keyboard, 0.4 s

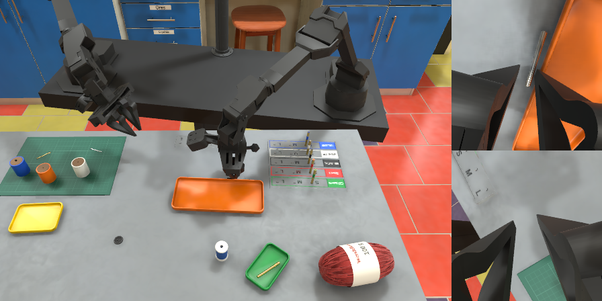R -248 621 683, 48 86 -16, -33 1 -94, 24. L 18 695 592, 0 100 -1, -5 -1 -100, 17. Camera 715, 0 72 70, 100 0 0

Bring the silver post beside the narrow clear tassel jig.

L> f4 s7 x3
